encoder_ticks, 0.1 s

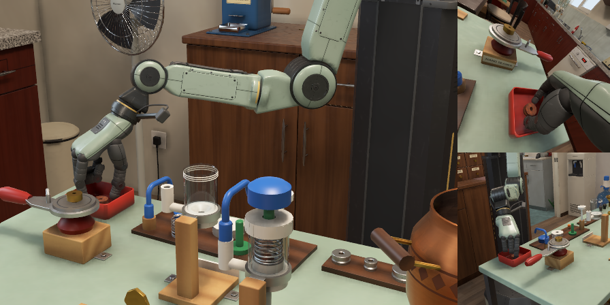R joints 34 10 91 12 -66 -20, 578 -264 28, 0 0 -100, 97 -26 0, 21, tips 19 28 149, 20 84 150, 8 52 88, -14 48 79. Torso joints 650. Camera 1268 853 563, -65 -69 -33, -73 69 0
2434,2162,3082,2190,1299,1816,21,19,28,149,20,84,150,8,52,88,-14,48,79,650

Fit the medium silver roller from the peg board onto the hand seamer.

2434,2166,3119,2186,1259,1825,21,20,29,149,20,84,150,8,52,89,-14,48,79,650
